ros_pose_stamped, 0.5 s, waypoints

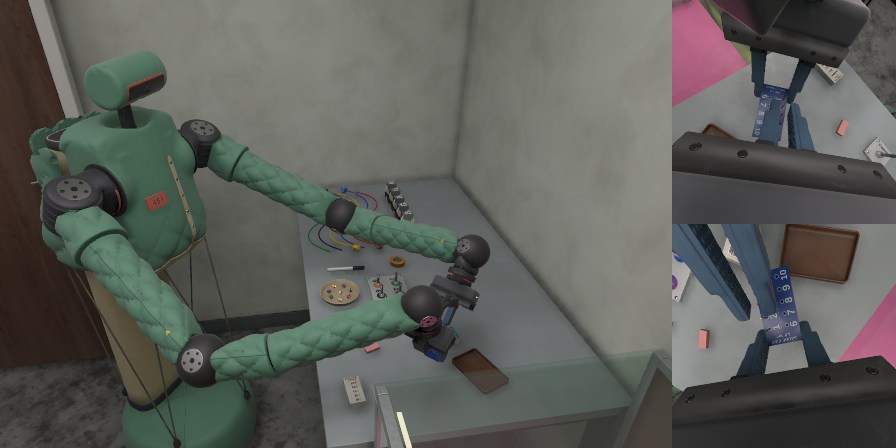R 1004 -46 121, 9 35 -93, 98 -22 1, 40. L 1000 -2 161, -16 -69 -71, -97 22 0, 12. Camera 1194 -897 988, -40 76 -51, 89 45 -3
right_pose: {position: {x: 1.0039, y: -0.0457, z: 0.1207}, orientation: {x: -0.768, y: -0.614, z: -0.145, w: 0.111}}
right_gripper: {position: 0.0395}
left_pose: {position: {x: 0.9997, y: -0.0019, z: 0.1606}, orientation: {x: 0.576, y: -0.723, z: 0.238, w: 0.297}}
left_gripper: {position: 0.0117}

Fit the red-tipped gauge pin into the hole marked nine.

right_pose: {position: {x: 1.0041, y: -0.0458, z: 0.1210}, orientation: {x: -0.768, y: -0.614, z: -0.145, w: 0.112}}
right_gripper: {position: 0.0296}
left_pose: {position: {x: 0.9997, y: -0.0039, z: 0.1537}, orientation: {x: 0.578, y: -0.720, z: 0.242, w: 0.298}}
left_gripper: {position: 0.0000}
